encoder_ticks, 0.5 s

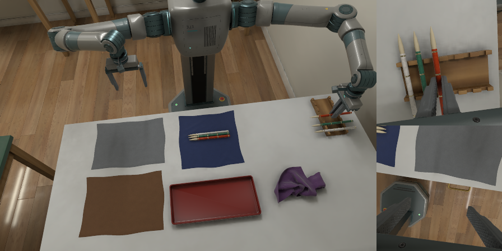R joints 120 77 -92 136 -65 103 -118, 363 -375 1073, 0 0 -100, 0 -100 0, 128. L joints 105 72 -111 85 95 -83 -79, 564 604 908, 0 0 -100, -100 0 0, 11. Torso joints 663. Base. Camera 1136 -133 1934, -51 1 -86, 11 99 -6
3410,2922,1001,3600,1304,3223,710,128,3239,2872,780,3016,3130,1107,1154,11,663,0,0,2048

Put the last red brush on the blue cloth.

3409,2922,1001,3601,1303,3222,710,128,3265,2858,809,3094,3134,1059,1248,8,664,0,0,2048
